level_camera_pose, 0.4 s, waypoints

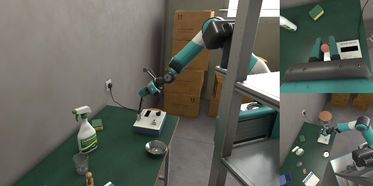R 9 436 1036, -76 61 24, 31 0 95, 17. Camera 1355, 0 39 92, 100 1 0
R502609509424561524531500595017

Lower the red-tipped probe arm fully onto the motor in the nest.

R519617504423558525531499595015
